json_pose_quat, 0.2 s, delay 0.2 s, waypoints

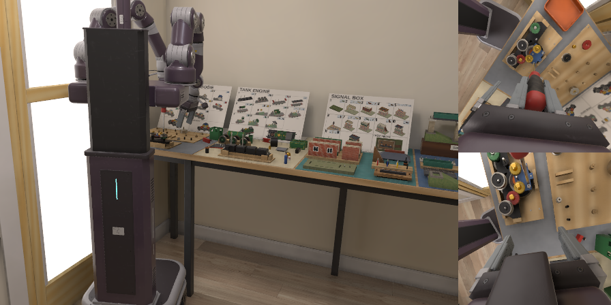R 367 -145 113, 9 29 -95, 96 -30 0, 94. L 410 -32 207, 0 0 -100, 97 23 0, 30. Base. Camera -1618 -545 507, 96 8 -26, 9 -100 3
{"right": {"position": [0.367, -0.145, 0.113], "rotation": [0.092, -0.796, -0.586, -0.122], "gripper": 0.094}, "left": {"position": [0.410, -0.032, 0.207], "rotation": [0.003, -0.622, -0.783, -0.001], "gripper": 0.030}, "base": [0.000, 0.000, 0.000]}

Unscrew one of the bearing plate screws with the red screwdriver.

{"right": {"position": [0.367, -0.146, 0.113], "rotation": [0.096, -0.792, -0.590, -0.123]}, "left": {"position": [0.408, -0.032, 0.207], "rotation": [0.003, -0.801, -0.599, -0.001], "gripper": 0.021}}
